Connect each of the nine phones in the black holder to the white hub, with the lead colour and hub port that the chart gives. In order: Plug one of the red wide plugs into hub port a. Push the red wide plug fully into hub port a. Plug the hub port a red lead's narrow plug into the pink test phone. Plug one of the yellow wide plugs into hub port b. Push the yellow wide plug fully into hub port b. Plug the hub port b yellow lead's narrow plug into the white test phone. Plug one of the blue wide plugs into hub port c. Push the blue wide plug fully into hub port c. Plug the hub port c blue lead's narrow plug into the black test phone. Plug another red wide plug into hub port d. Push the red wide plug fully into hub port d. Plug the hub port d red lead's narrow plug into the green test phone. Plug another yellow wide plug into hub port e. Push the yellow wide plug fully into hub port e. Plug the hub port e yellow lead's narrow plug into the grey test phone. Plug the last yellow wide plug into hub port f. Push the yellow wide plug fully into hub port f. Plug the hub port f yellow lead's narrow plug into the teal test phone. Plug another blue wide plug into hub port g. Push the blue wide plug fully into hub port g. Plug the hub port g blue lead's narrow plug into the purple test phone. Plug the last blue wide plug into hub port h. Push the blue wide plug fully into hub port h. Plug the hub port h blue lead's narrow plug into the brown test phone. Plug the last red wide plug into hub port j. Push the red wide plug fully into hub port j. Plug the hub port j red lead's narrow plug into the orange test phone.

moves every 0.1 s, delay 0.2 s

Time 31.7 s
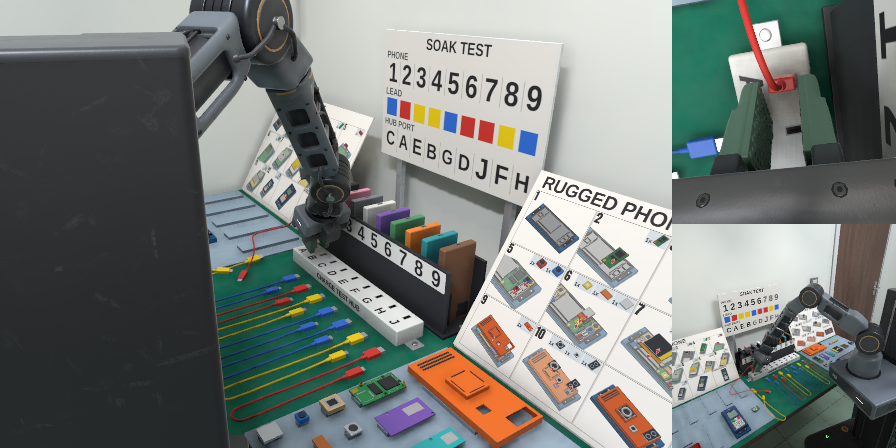C524 R487613493483586549584487553023e471504421

R496491506502500496500
R493483512504500493500
R492482513
R493486511501500498486
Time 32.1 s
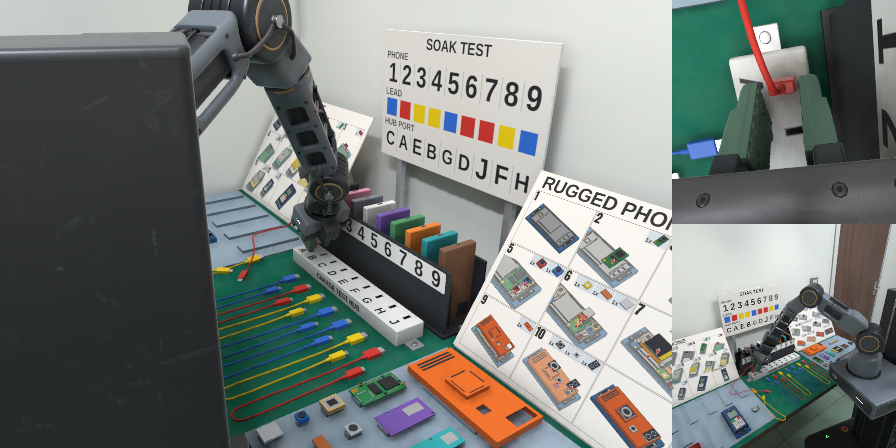C524 R486610495486585550583483553023e469502421

R497493506
R500499502
R502502500
R503503501
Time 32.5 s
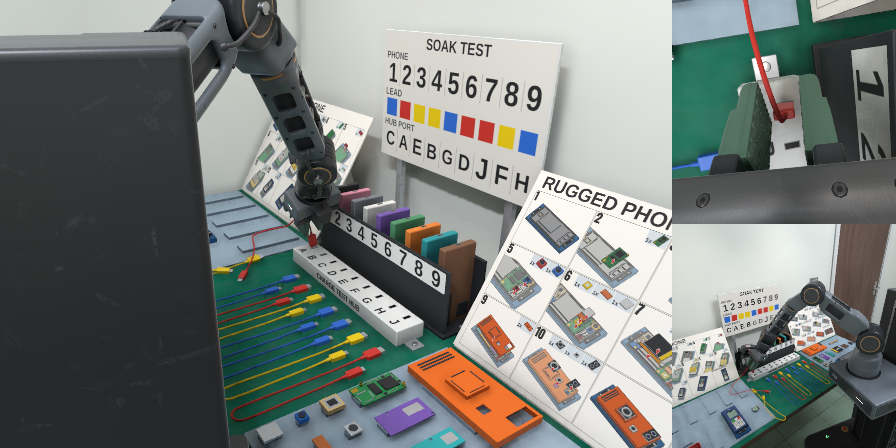C524 R484605499489585552583479552023e467500421

R502504501
R502506501
R501508501
R501511502
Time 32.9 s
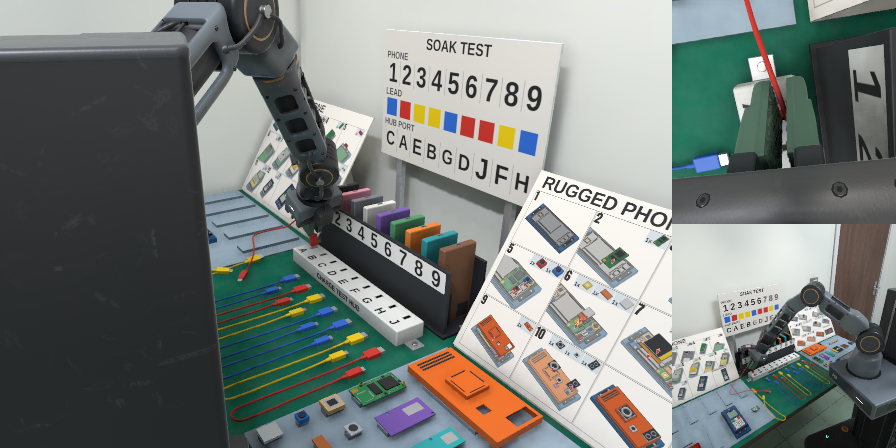C524 R485606499488585552583479552008e467501421

R500513502
R499512502
R499511501
hold
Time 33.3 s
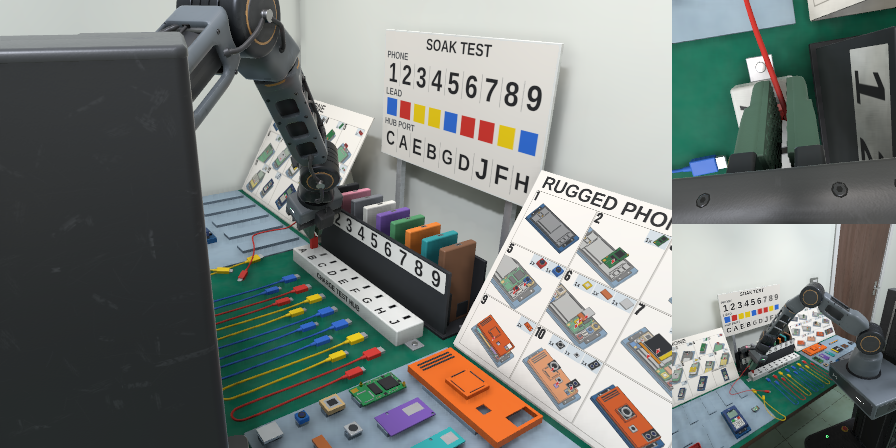C524 R485608499488585552583479552008e468502422

hold
R499504501500500500521
R499497499
R499491495
